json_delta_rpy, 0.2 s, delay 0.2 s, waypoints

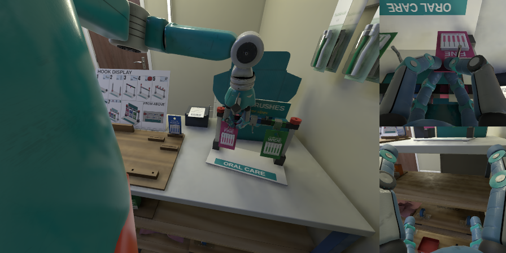R 301 -62 815, 48 88 5, 62 -30 -73, 126, tips 0 -73 123, 72 0 123, 0 72 123, -72 0 123. L 465 330 1006, 15 7 -99, -97 18 -13, 9, tips 0 11 121, 11 0 122, 0 -11 122, -11 0 122. Base. Head 57 30. Camera 125 76 1226, 47 73 -50, 84 -54 0

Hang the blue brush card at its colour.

{"right": {"position": {"x": -0.5, "y": 0.0, "z": 0.2}, "rotation": {"roll": 0.3, "pitch": -0.2, "yaw": 0.4}, "index": {"index_x": -0.1, "index_y": 0.0, "index_z": 0.0}, "middle": {"middle_x": 0.0, "middle_y": -0.1, "middle_z": 0.0}}, "left": {"position": {"x": -4.4, "y": -3.2, "z": 19.5}, "rotation": {"roll": -0.5, "pitch": 0.5, "yaw": 0.0}, "grip": 0.11, "thumb": {"thumb_x": 0.0, "thumb_y": 2.1, "thumb_z": 2.2}, "index": {"index_x": 2.0, "index_y": 0.0, "index_z": 1.0}, "middle": {"middle_x": 0.0, "middle_y": -3.0, "middle_z": 1.0}, "ring": {"ring_x": -2.0, "ring_y": 0.0, "ring_z": 1.0}}, "base": {"forward": 0.0, "left": 0.1, "turn_left": 0.0}, "head": {"pan": -0.1, "tilt": 0.0}}
